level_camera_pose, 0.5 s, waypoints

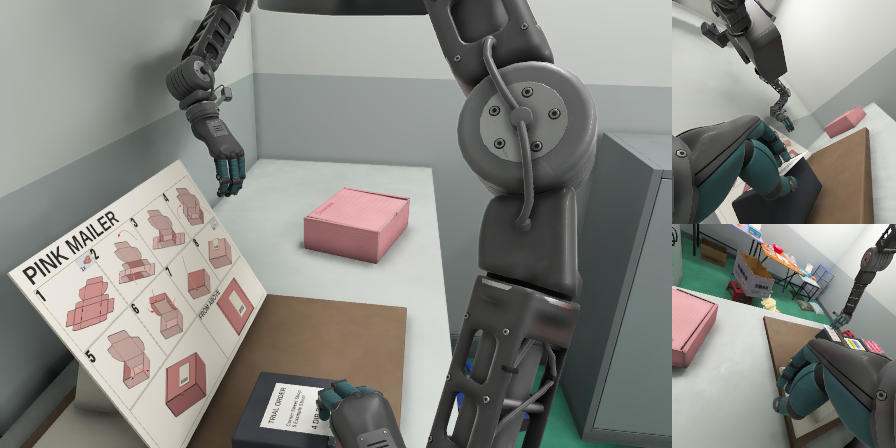R -213 363 1008, -5 100 5, 68 7 -73, 13, tips 15 33 124, 21 61 125, 4 62 125, -13 62 122. L 24 460 465, -27 65 72, 23 76 -60, 23, tips 15 -28 124, 21 -66 125, 4 -66 125, -12 -67 122. Base. Camera 1358, 1 40 92, 100 -1 0
R447591502495600505568507427013t500500500i500500500m500500500r500500500 L506615366473565572523576440023t500500500i500500500m500500500r500500500 B500500500

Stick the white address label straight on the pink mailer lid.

Rm500501500 L506615367473565572523576440013t500495500i500505500m500504500r500505500
